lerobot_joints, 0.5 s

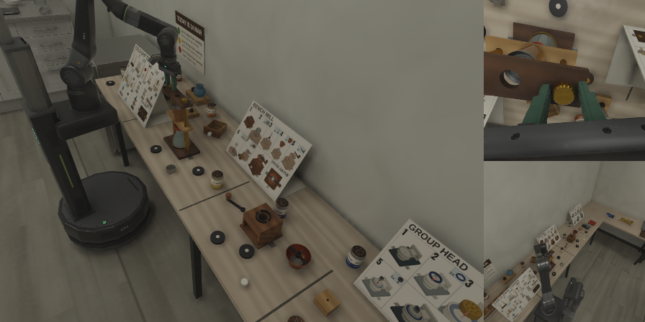R joints 45 29 82 0 70 129, 354 -389 313, 0 0 -100, -10 99 1, 36. Torso joints 530. Base. Camera -330 -1575 982, 55 54 -64, 74 -67 7
{"j1.pos": 45.2, "j2.pos": 28.9, "j3.pos": 81.8, "j4.pos": 0.0, "j5.pos": 69.7, "j6.pos": 129.0, "grip.pos": 33, "t1.pos": 529.8, "forward.pos": 0.0, "left.pos": 0.0, "turn_left.pos": 0.0}

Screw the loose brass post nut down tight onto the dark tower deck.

{"j1.pos": 45.0, "j2.pos": 28.8, "j3.pos": 81.9, "j4.pos": -0.3, "j5.pos": 69.5, "j6.pos": 68.8, "grip.pos": 33, "t1.pos": 529.8, "forward.pos": -0.1, "left.pos": 0.0, "turn_left.pos": 0.0}
